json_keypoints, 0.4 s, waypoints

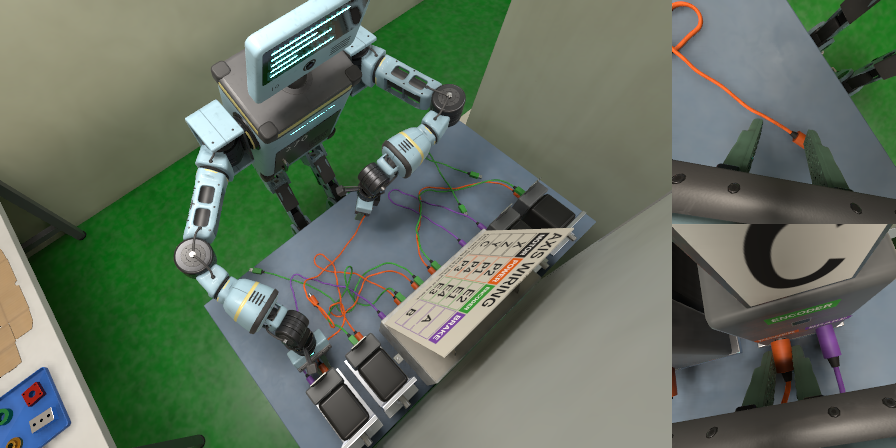R 665 -416 44, 50 -2 -87, -4 -100 0, 20. L 363 -6 90, -16 -13 -98, -65 76 0, 48. Base. Camera 808 -385 1198, -37 23 -90, 64 77 -7
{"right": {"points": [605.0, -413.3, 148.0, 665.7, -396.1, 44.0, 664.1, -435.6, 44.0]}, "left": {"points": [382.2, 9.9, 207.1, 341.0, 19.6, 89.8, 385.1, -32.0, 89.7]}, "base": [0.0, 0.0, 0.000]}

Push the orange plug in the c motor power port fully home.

{"right": {"points": [609.1, -415.4, 148.1, 669.2, -406.6, 44.0, 668.7, -427.0, 44.1]}}
